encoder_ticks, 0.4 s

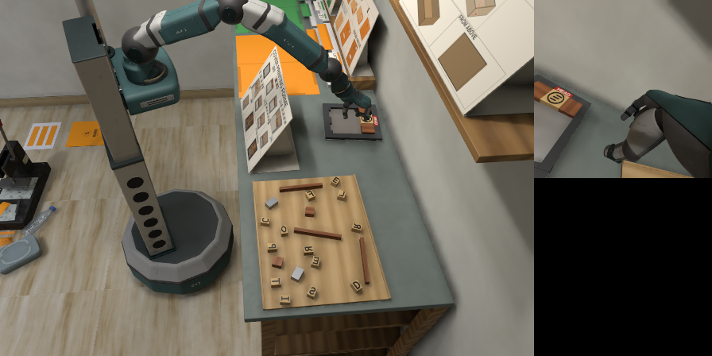R joints 31 58 71 15 8, 692 -357 183, 5 7 -100, 79 -61 0, 35, tips 15 12 125, 15 81 126, 6 43 74. Torso joints 786. Base. Camera -48 -1221 1172, 26 58 -77, 91 -41 0
2401,2703,2851,2215,2140,35,15,12,125,15,81,126,6,43,74,786,0,0,2048

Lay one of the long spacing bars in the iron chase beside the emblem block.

2400,2702,2852,2214,2140,35,15,13,124,15,81,126,6,43,74,786,-106,8,1942
